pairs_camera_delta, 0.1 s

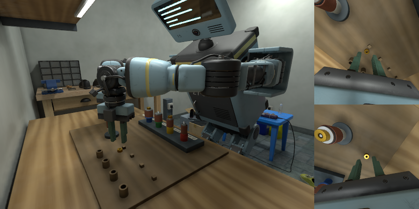R -218 62 762, 1 97 26, -95 -7 30, 32. L -132 116 546, 3 97 26, 95 6 -31, 32. Base. Camera 308, -3 -97 -25

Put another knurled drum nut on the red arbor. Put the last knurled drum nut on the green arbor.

R: position x=+0 y=+4 z=+1 | L: position x=+0 y=+5 z=+1
